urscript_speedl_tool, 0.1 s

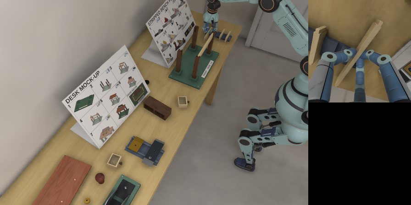R 352 1135 1406, 0 100 0, -88 0 47, 6, tips 0 -16 147, 5 5 146, -8 6 145. Base. Camera 1167, 0 80 59, 100 -1 0

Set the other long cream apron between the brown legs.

speedl(in_tool([0.000, 0.000, -0.005, 0.00, 0.00, 0.00]), a=5)
rq_move(255)
set_thumb([0.000, 0.000, 0.000])
set_index([0.000, 0.000, 0.000])
set_middle([0.000, 0.000, 0.000])
set_base([0.000, 0.000, 0.00])
